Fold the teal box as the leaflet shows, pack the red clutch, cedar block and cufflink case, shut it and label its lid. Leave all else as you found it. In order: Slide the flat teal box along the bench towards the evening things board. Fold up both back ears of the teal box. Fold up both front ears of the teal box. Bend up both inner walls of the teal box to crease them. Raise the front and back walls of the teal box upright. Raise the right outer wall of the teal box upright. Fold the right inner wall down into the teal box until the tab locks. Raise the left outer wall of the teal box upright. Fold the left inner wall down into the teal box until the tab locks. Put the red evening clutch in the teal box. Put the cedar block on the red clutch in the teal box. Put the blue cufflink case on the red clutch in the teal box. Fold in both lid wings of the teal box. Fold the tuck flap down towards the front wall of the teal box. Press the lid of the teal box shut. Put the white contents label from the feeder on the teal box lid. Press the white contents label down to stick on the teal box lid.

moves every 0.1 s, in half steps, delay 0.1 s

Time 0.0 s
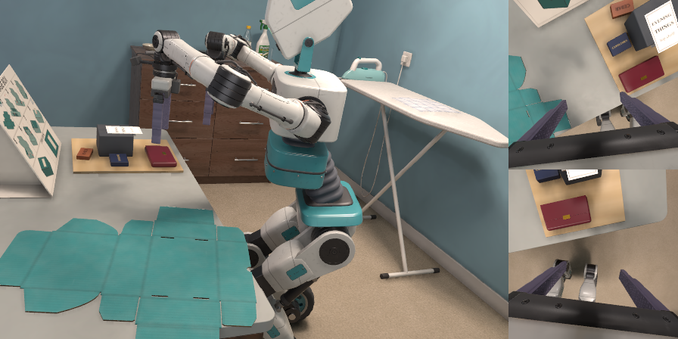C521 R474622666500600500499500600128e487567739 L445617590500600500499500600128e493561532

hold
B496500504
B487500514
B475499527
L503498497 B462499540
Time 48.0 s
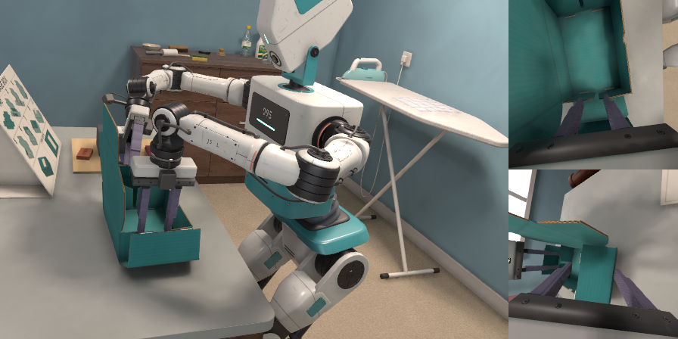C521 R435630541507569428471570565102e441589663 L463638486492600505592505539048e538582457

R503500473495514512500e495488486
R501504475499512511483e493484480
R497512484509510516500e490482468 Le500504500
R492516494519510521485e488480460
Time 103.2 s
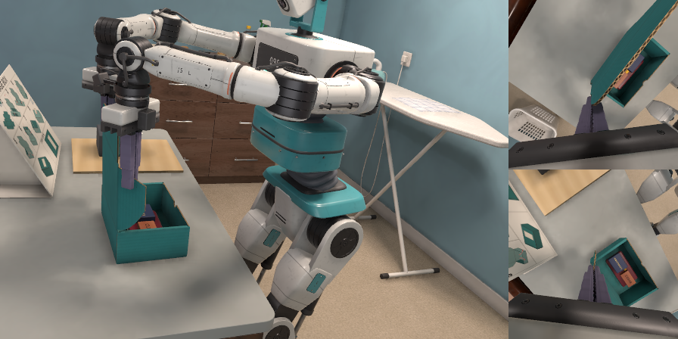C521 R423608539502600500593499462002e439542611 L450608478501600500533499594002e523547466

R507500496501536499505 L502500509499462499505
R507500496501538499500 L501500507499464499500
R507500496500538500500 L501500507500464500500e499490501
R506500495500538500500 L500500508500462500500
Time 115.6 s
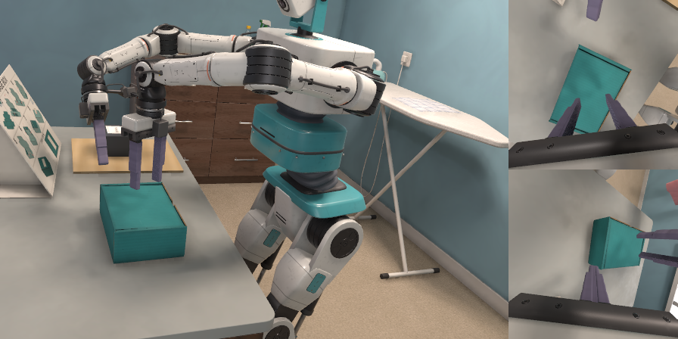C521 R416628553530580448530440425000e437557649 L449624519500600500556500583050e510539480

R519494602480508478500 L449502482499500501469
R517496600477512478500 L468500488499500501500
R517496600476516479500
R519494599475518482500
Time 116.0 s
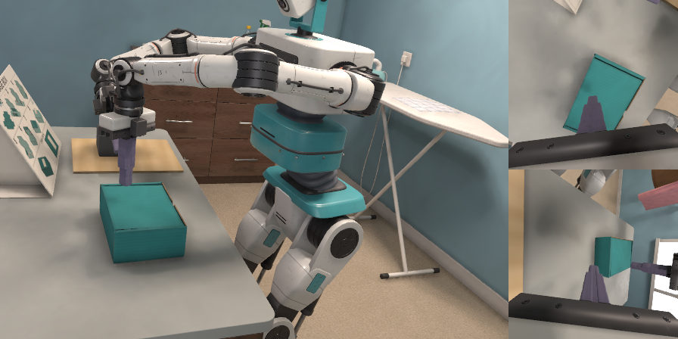C521 R420627573537568436516428433000e445561672 L439624515500600500556500583000e506543485

R518492597474520483500
R518494597475524485500
R519496596475526487509
R518496594478526490500
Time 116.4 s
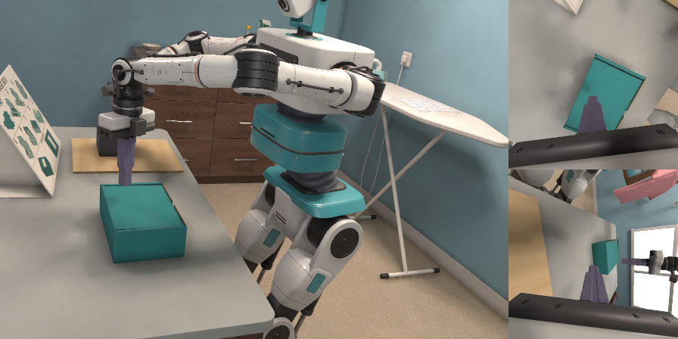C521 R425625597532546417494414449000e460562691 L439624515500600500556500583000e506543485

R516494596479528492513
R516494596480530496500
R516494596483532499519
R518494594484534501500
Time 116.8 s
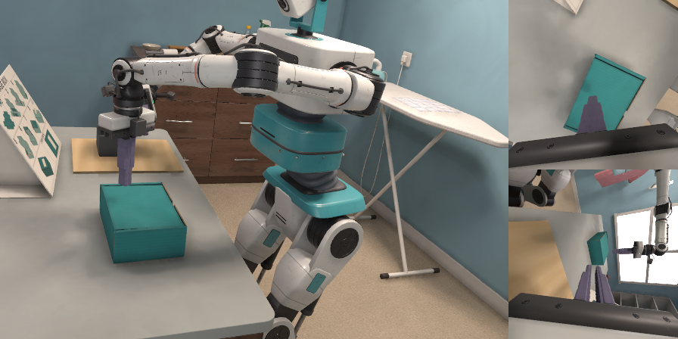C521 R428624616517532407481408465010e474556702 L439624515500600500556500583000e506543485

R516494593486534502505e553470525
R515494591490534504500e550474520
R515494591493536507505
R517498590497536508500
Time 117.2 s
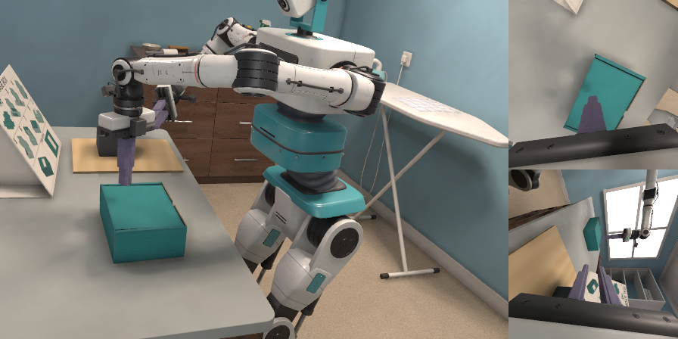C521 R432623640488521403475405483024e486549707 L439624515500600500556500583000e506543485

R514496587498534510500
R506508584502532511500
R492524572506530513500
R469544528506518516500
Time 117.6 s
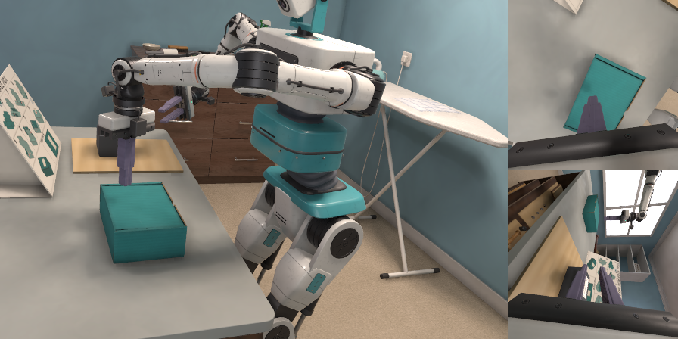C521 R435623660461518410479403489029e494544709 L439624515500600500556500583000e506543485

R450558486505504517500e429548481
R452552468505498514500e424544472
R470534470504500510500
R488516484
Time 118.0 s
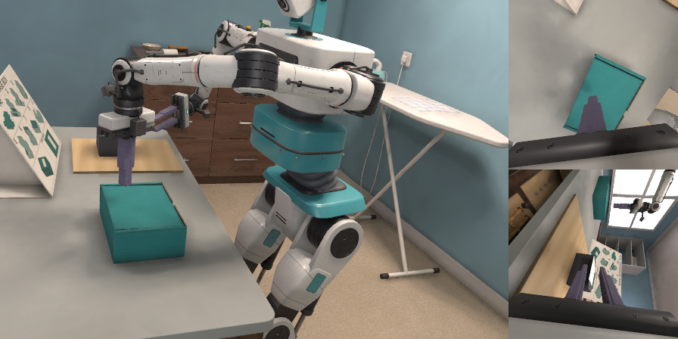C521 R427632661453516414489401487029e483552706 L439624515500600500556500583000e506543485

hold
hold
hold
hold
hold
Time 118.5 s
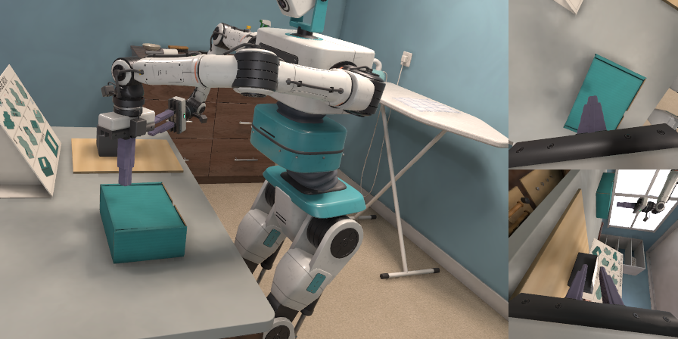C521 R425635659451516414492401486029e480554705 L439624515500600500556500583000e506543485

hold
R501498501
hold
R500500500
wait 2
R484500482
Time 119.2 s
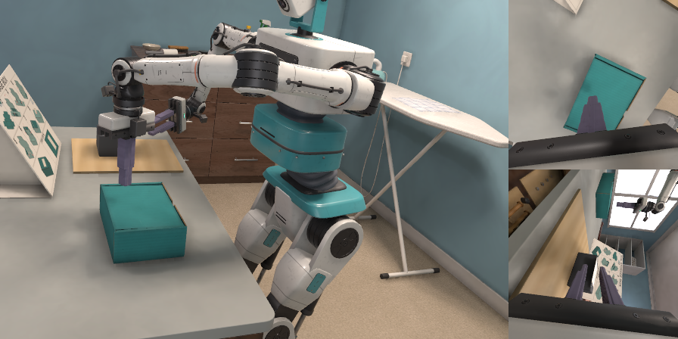C521 R425635659452516414492401486029e481554705 L439624515500600500556500583000e506543485

R467500463499500501495
R464500460
R469500469
R481500482 L500500500
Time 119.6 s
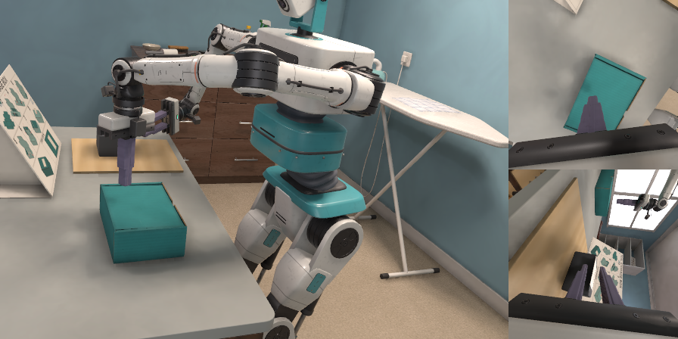C521 R419635652452515414492401487029e479555704 L439624515500600500556500583000e506543485

R491500490
R497500497500500500495
hold
R500500500500500500495
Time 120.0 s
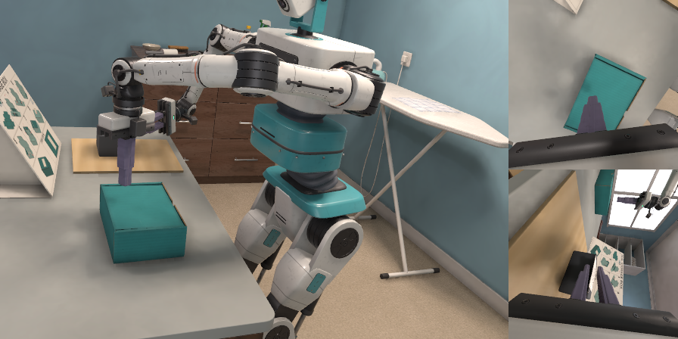C521 R417635650452515414492401487019e478556704 L439624515500600500556500583000e506543485

hold
R500500500500500500496
hold
R500500500500500500497
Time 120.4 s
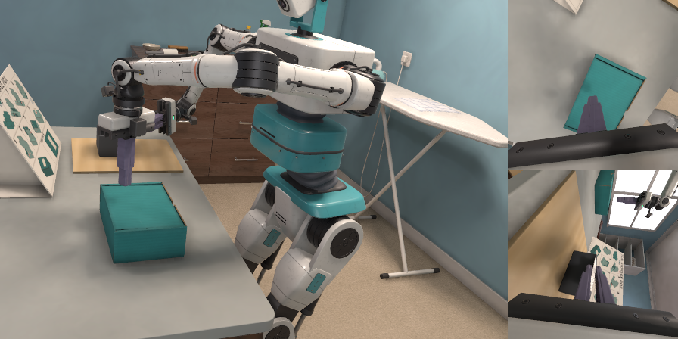C521 R417635650452515414492401487010e478556704 L439624515500600500556500583000e506543485

hold
R500498500500500500497
R500490500
R500486500
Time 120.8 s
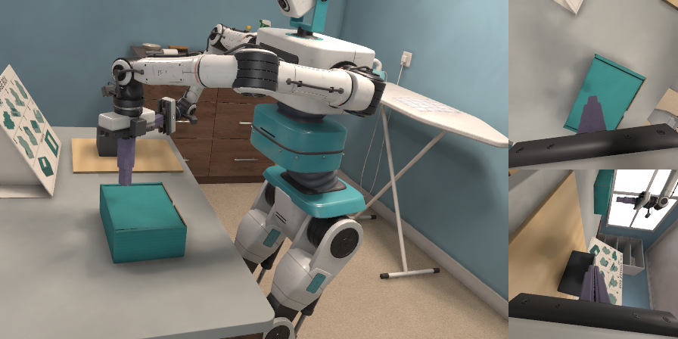C521 R416634650451515414493401487000e478555704 L439624515500600500556500583000e506543485

R500470500
R501456501
R501450501e531462510 L500500500
R500450500e531468510
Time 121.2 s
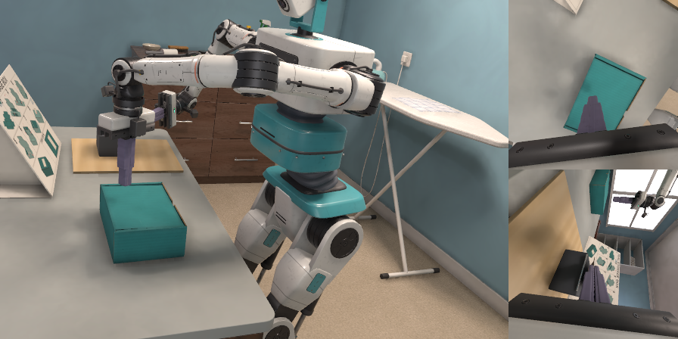C521 R417629650451515414492401487000e483551706 L439624515500600500556500583000e506543485

R500466500e521476505
R499482501e510488502
Re504500502
R500498500
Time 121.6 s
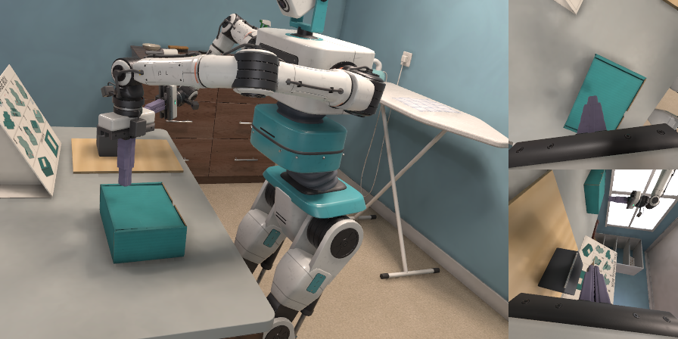C521 R417621650452516414492401486000e488546708 L439624515500600500556500583000e506543485

hold
hold
R512500457
R527500414497498500500
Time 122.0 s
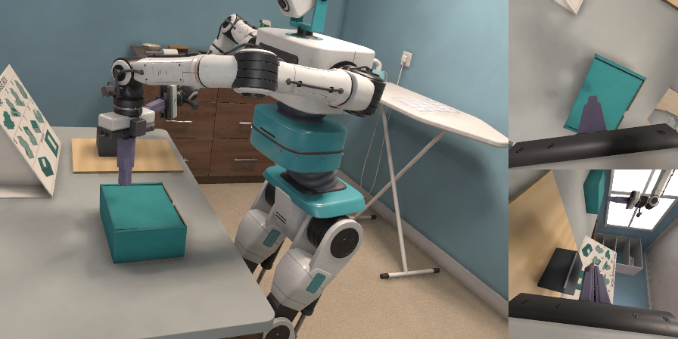C521 R417621650452515414492401487000e488546708 L439624515500600500556500583000e506543485

R534498397496498501500
R533500400497498503500
R533500400497500503500
R533500400
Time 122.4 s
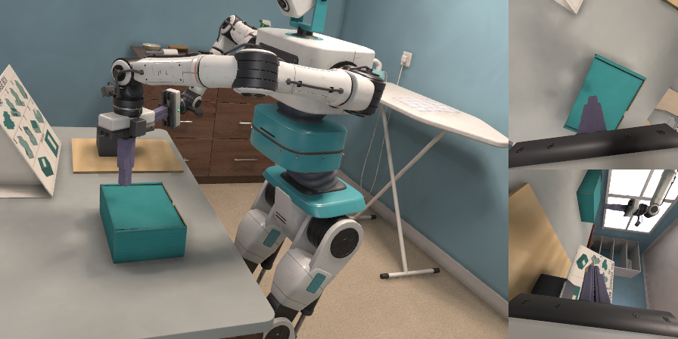C521 R423621629452513413494401489000e487547708 L439624515500600500556500583000e506543485

R533500400497498500500
R532500401496498501500
R532500401497498503500
R533500400497498503500
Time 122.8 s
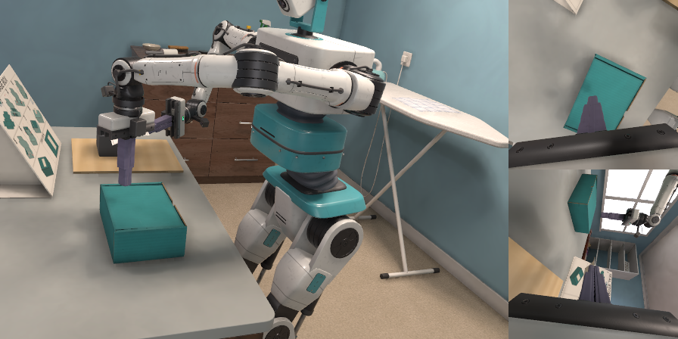C521 R431621604452510413495400492000e481553705 L439624515500600499556500583000e506543485

R533498400497498503500
R532500401
R532500401499498501500
R532500401497498503500e437558436
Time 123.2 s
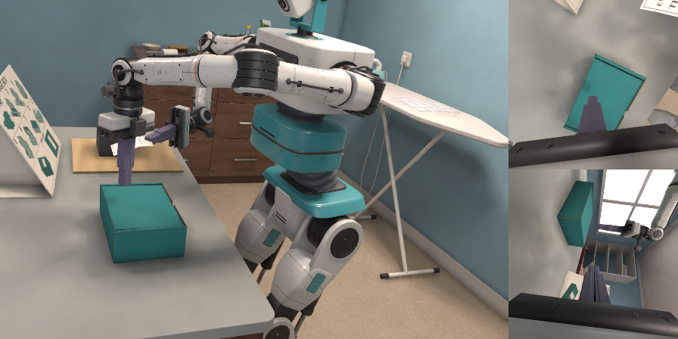C521 R438621582453507412496400494000e469563698 L439624515500600499556500583000e506543485

R532500401497500503500e437560425
R531502400497500503500e446564419
R532506401e456566413
R532510401497498500500e465564408
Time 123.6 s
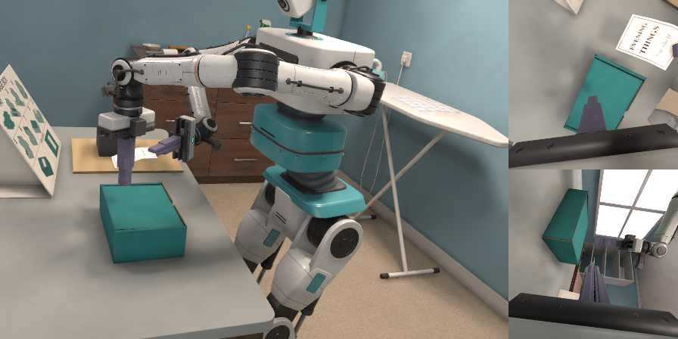C521 R445621562454504411498400496000e456577682 L439624515500600499556501583000e506543485

R532512401496498501500e474562402
R532516401
R533518403499498501500
R532518407497498503500
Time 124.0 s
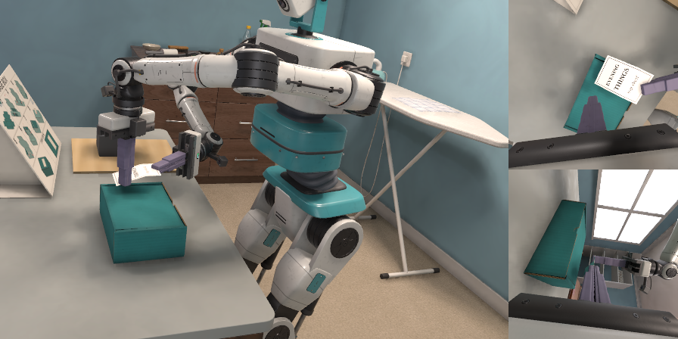C521 R453624537455501411499400499000e450591660 L439624515500600499556500583000e506543485

R524514428
R517508453
R508506479
hold
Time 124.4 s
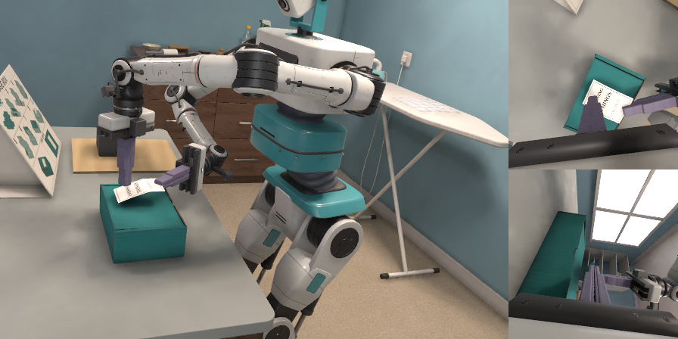C521 R457626523455500411500400500000e451600644 L439624515500600499556500583000e506543485

R500502500
hold
hold
hold
R500508500503500489500 L500518500
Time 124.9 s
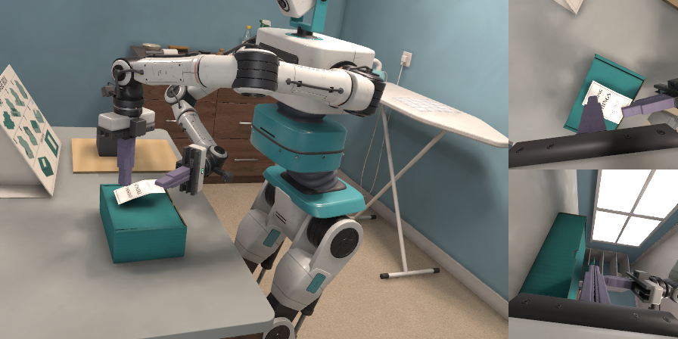C521 R457627523455500411500400500000e451600644 L439624515500600500556500583000e506543485

R501516499510500478500e492488500 L500534500
R500518497513500475500e487484498 L499542501
R500514500511500477500 L497540500
R500508500505500485500 L500534500
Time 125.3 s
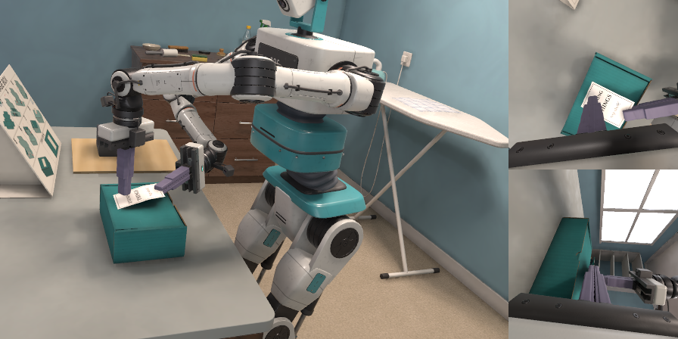C521 R457630523456513411485401493000e450598644 L439632515500600500556500583000e505546485

L500528500
L500522500
R500500500500500500510 L499516499
R500500500500500500509 L499518499
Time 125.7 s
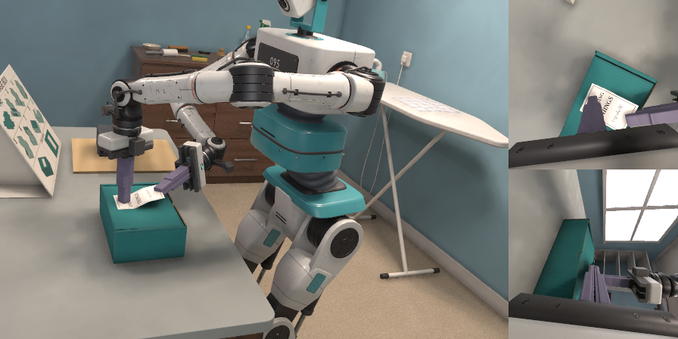C521 R457631523457516411480402492000e449597644 L439636515500600500556500583000e505549486

hold
hold
hold
hold
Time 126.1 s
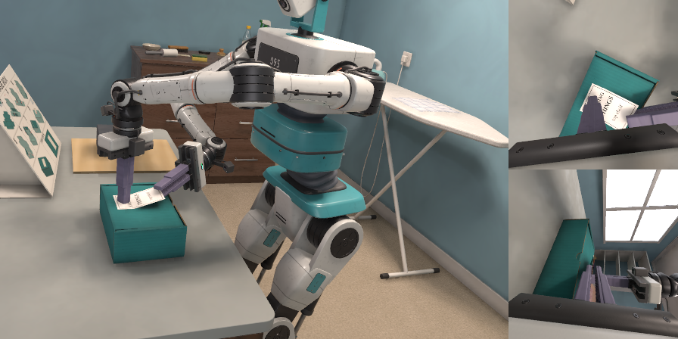C521 R457631523457516411480402492010e449597644 L438636515500600500556501583000e505550486

R501500504500500500504
R508498517
R514496533500500500508
R517494549
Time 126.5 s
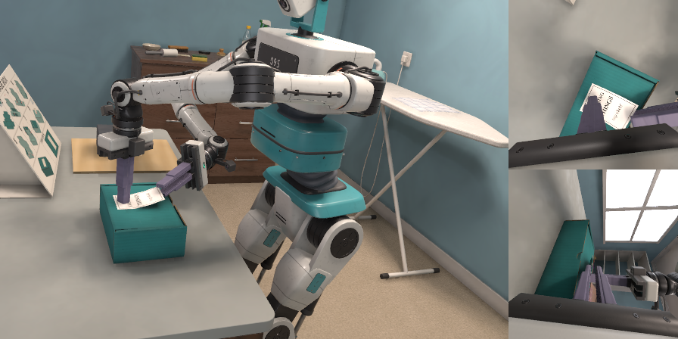C521 R459630526457516411481402492016e449597645 L438636515499600500556501583000e505550485

R518490562500500500518 L503514500
R502478577 L503500500e499492501
R481464587500500500518 L508486503e501482499
R468462590 L532482514
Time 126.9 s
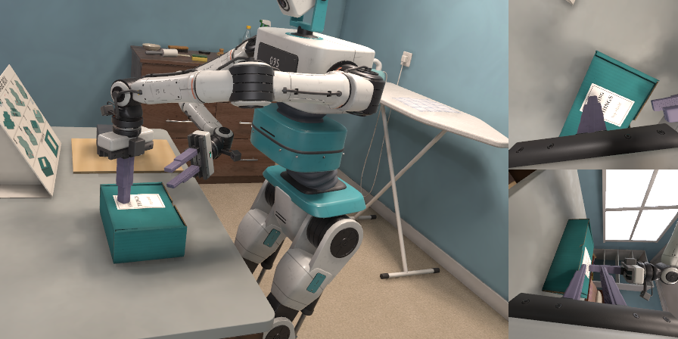C521 R461626541457516411480402492045e451594658 L439636515500600500556500583000e505549485

R464468589500500500508 L553490523
R470478568 L542510516
R479486543 L519526507
R489494521 L506526503
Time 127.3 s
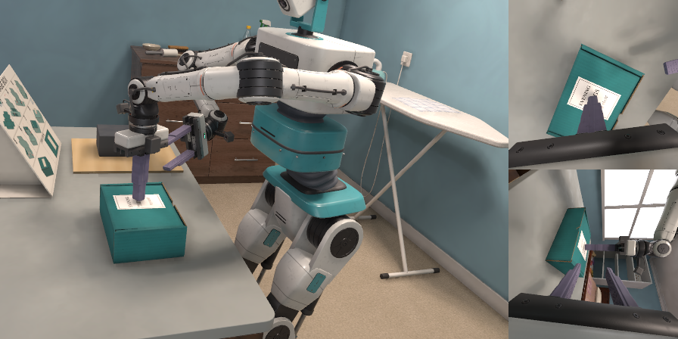C521 R454620558457517411480402491060e455579679 L447636519500600499556501583000e508546481

L501518501
hold
L501516501
L501500501
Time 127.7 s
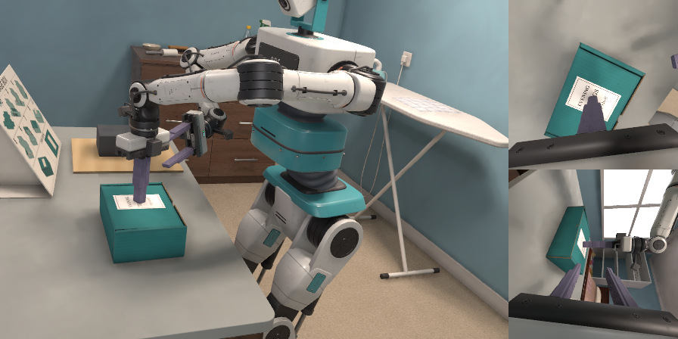C521 R454619559457516411481402492060e456577682 L447636519499600499556501583000e508547481

L506484503
L529480514e509478492
L550488522e518472484
L542510516
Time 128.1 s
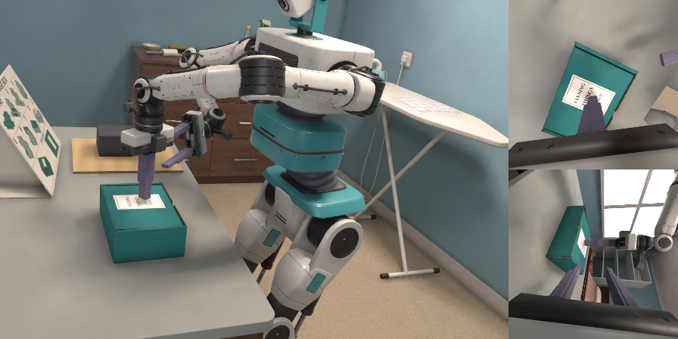C521 R453620559457516411480402492060e456577682 L451634521500600499556501583000e509544480

L519526507
L506528503
R500500500 L500518500
L500518500
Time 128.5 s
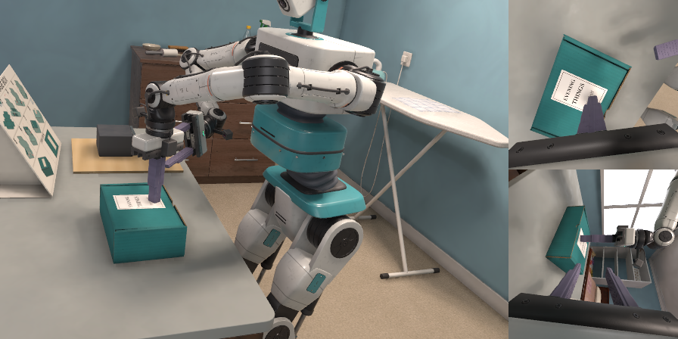C521 R453619559457516411481402492060e456577682 L455637522499600499556501583000e511544478

hold
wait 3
R496502498
hold
hold
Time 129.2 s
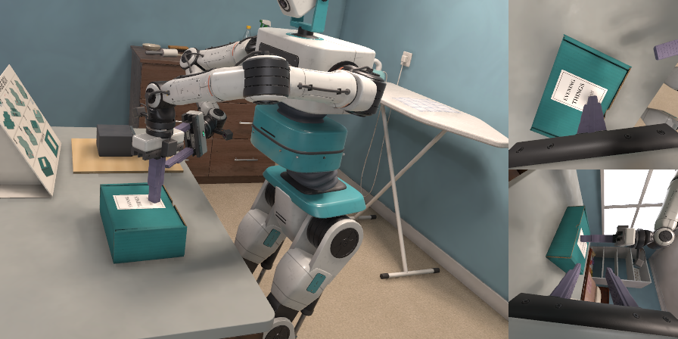C521 R453620559457516411481402492060e456577682 L455637522499600499556501583000e511544478

hold
L503478497
L507440493500500497522
L519416483500500500500
L537420469500500500540e546452467
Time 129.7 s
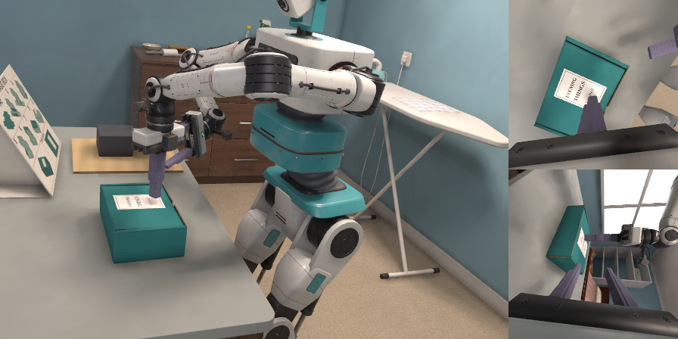C521 R453620559457516411480402492060e456577682 L456631522500600500556500583000e512541477

L550438454500500500540e557460459
L558456445500500500540e566474454
L564466442501500499540e573484453
L564470442500500497537e573488458
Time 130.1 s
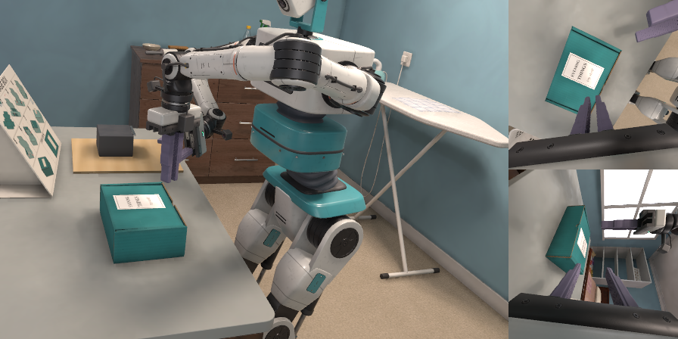C521 R453620559457516411480402492060e456577682 L466617513499600499556501583023e525533468

L549480456e557492470
L531488472
L516494485
hold
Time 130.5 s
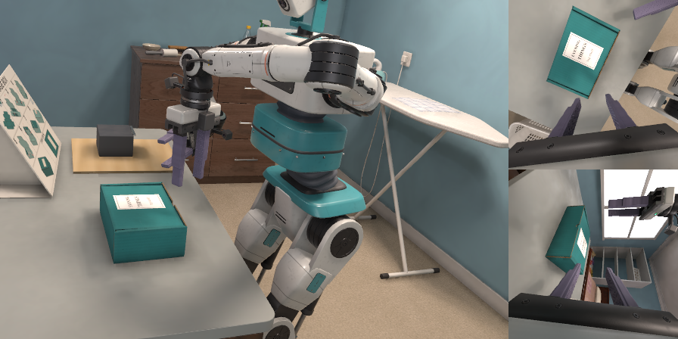C521 R453619559457516411481402492060e456577682 L477612503499600500556500583060e538531461

hold
hold
hold
hold
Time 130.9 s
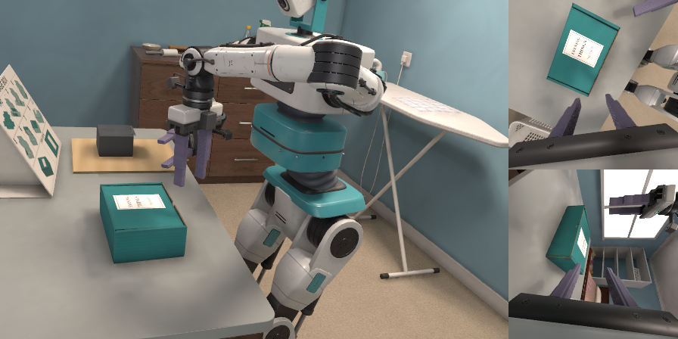C521 R453620559457516411480402492060e456577682 L478611502500600500556500583060e539531460

hold
hold
hold
hold
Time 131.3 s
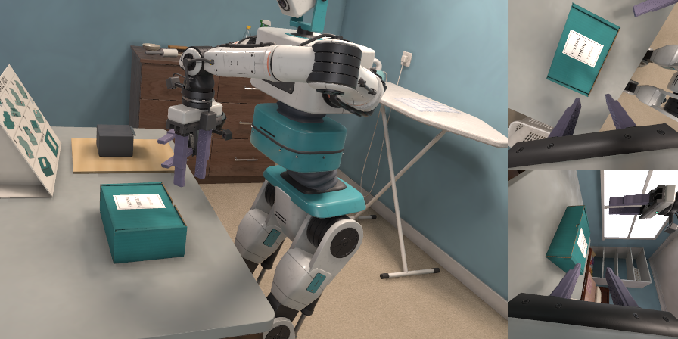C521 R453620559457516411480402492060e456577682 L478611502500600500556500583060e539531460

hold
hold
hold
hold
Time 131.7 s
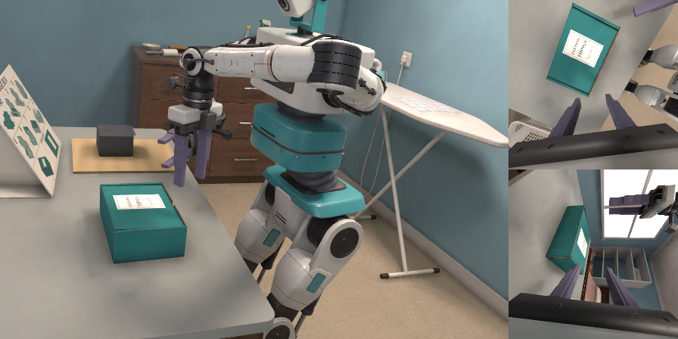C521 R453620559457516411480402492060e456577682 L478611502500600500556500583060e539531460

done
